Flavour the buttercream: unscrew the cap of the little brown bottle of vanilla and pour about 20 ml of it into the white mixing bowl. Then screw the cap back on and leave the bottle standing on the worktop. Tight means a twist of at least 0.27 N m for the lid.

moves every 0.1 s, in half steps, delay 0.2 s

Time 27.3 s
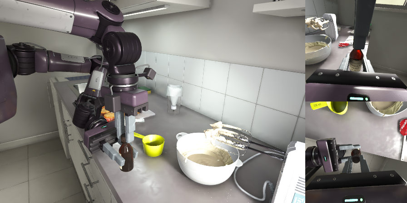C520 R485561354500600499568499427021e415483322 L487575351571526434432500427035e439534473

hold
hold
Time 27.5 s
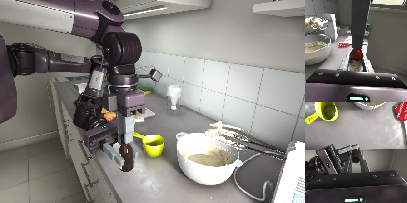C520 R485561354500600499554500416021e415482322 L487575351570526433431500428035e439534473

hold
R497500497501506498525
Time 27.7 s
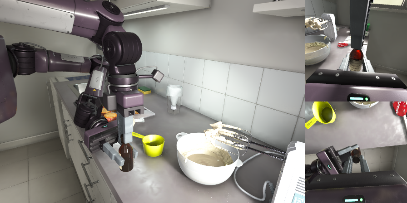C520 R485561354499600499552500414021e415483322 L487574351570526433431500428035e438534473

hold
hold
